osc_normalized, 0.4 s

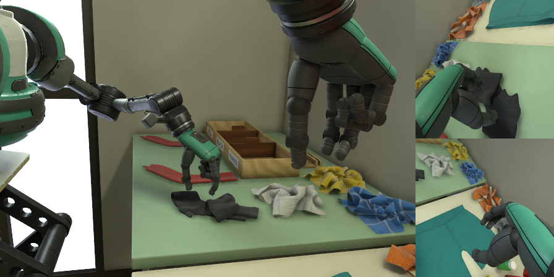R 503 -380 278, -1 1 -100, 89 45 0, 49, tips 15 15 125, 23 79 126, 6 79 126, -10 40 66, -22 39 59. L 467 30 58, 1 -1 -100, -81 58 -2, 29, tips 15 -15 124, 16 -74 125, 6 -43 72, -10 -40 64, -21 -39 58. Base. Camera 312 -685 377, 22 94 -26, 98 -21 4

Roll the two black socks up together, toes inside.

[0.000, 0.000, 0.000, 0.000, 0.000, 0.000, -0.03, 0.000, 0.000, 0.000, 0.000, 0.000, 0.000, 0.000, 0.000, 0.000, 0.000, 0.000, 0.000, 0.000, 0.000, 0.000, -0.050, -0.051, -0.037, 0.038, 0.031, -0.398, 0.39, 0.000, -0.007, 0.000, -0.001, -0.012, 0.001, 0.000, 0.000, 0.010, -0.002, -0.001, 0.009, 0.001, 0.004, 0.012, 0.000, 0.000, 0.000]
